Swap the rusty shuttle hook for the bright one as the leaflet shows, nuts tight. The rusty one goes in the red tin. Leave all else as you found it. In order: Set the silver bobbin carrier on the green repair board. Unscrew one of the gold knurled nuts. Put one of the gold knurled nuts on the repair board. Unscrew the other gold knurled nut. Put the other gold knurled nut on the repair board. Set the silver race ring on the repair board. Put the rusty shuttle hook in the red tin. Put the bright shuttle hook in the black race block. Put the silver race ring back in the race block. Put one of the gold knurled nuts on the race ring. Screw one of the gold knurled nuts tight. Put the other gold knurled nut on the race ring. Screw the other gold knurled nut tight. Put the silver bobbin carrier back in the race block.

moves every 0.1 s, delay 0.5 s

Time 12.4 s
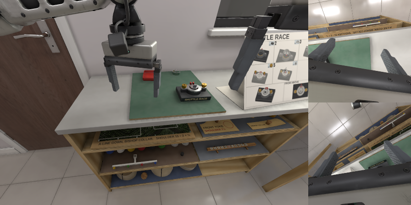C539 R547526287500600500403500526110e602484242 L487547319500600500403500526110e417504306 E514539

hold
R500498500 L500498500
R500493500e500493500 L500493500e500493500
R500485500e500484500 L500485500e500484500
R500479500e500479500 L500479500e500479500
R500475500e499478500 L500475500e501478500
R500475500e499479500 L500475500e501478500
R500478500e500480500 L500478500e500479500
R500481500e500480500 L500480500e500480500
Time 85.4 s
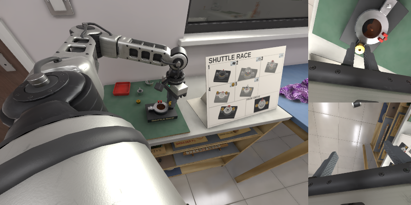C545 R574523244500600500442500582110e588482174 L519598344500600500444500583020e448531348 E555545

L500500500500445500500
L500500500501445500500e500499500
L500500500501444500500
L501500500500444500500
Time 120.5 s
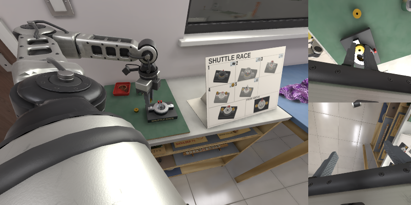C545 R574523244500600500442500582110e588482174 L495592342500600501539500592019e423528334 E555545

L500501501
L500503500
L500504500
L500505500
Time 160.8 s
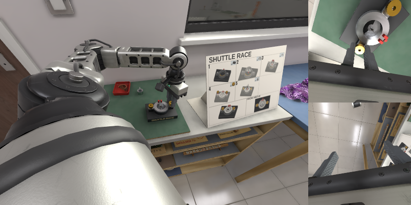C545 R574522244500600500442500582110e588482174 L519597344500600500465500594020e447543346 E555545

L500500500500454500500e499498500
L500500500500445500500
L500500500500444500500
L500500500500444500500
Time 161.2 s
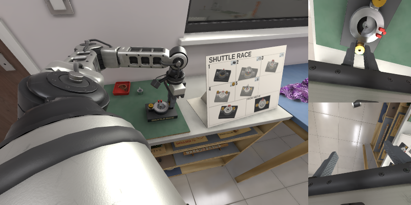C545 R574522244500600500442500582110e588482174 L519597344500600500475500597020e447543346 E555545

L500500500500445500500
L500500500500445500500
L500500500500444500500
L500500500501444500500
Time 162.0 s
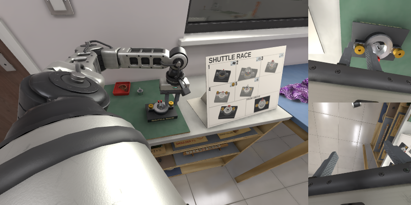C545 R574523244500600500442500582110e588482174 L519598344500600500402500482030e447544346 E555545

L500500499500445500500
L500500500500445500500
L500500500500444500500
L500500500500444500500
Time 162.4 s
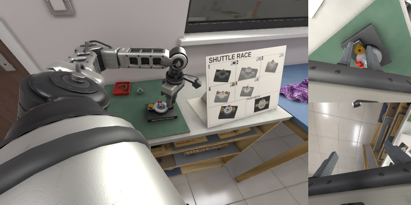C545 R574523244500600500442500582110e588482174 L519598344500600500457500410030e446543346 E555545

L500500500500445500500
L500500500500445500500e500496501
L500500500500444500500
L500500500500444500500
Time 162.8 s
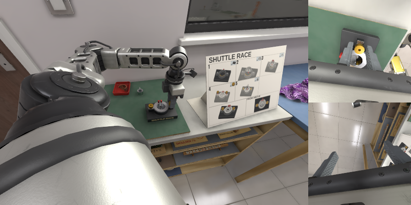C545 R574522244500600500442500582110e588482174 L519597344500600500538500408030e447544346 E555545

L500500500500445500500
L500500500500445500500
L500500500500444500500
L500500500500444500500
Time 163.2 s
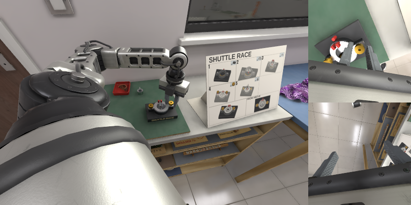C545 R574522244500600500442500582110e588482174 L519597344500600500590500457030e447544346 E555545

L500500500500448500495
L500500500500467500500
L500500500500492500471
L500500500500522500500
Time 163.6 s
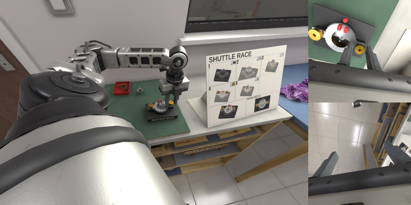C545 R574522244500600500442500582110e588482174 L519597344500600500588500548030e447544346 E555545

L500500500500545500500
L500500500500554500500
L500500500500556500500
L500500500500557500500
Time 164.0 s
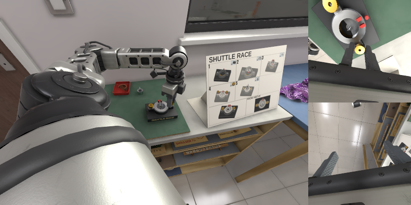C545 R574522244500600500442500582110e588482174 L519597344500600500555500584020e447544346 E555545

L500500500500556500500
L500500500500556500500
L500500500500556500500
L500500500500556500500
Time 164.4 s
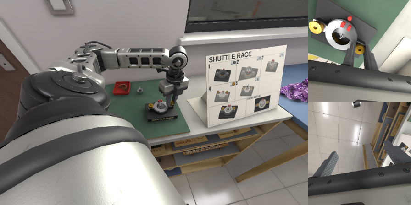C545 R574522244500600500442500582110e588482174 L519597344500600500597500524020e447544346 E555545

L500500500500557500500e500495501
L500500500500557500500
L500500500500556500500
L500500500500556500500
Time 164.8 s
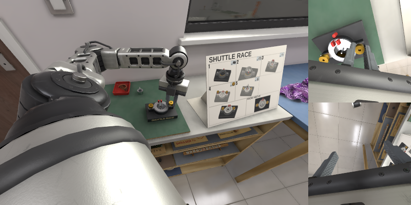C545 R574522244500600500442500582110e588482174 L519597344500600500588500452020e447544346 E555545

L500500500500556500500
L500500500500556500500
L500500500500556500500
L500500500500556500500
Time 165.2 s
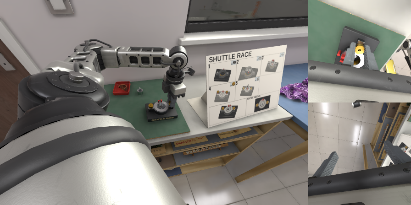C545 R574521244500600500443500582110e588481174 L519596345500600500521500402020e447542347 E555545

L500500500500557500500
L500500500500557500500
L500500500500556500500
L500500500500556500500
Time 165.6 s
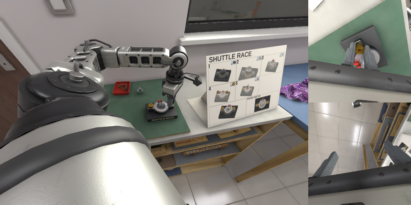C545 R574521244500600500443500582110e588481174 L519596345500600500441500419020e447542347 E555545

L500500500500556500500
L500500500500556500500
L500500500500556500500
L500500500500557500500e500497500
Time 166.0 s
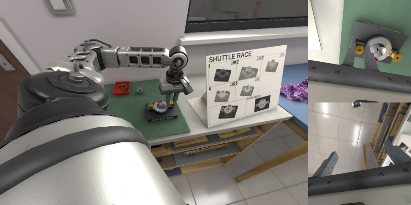C545 R574521244500600500443500582110e588481174 L519596344500600500400500502020e447542347 E555545

L500500500500553500500
L500500500500533500500
hold
hold
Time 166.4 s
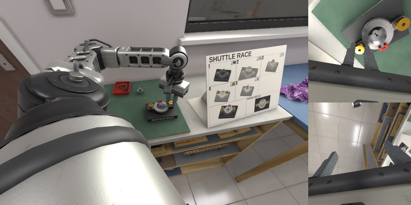C545 R574521244500600500443500582110e588481174 L519596345500600500428500569020e447542347 E555545

hold
L500500500500477500510
L500500500500453500500
L500500500500444500500
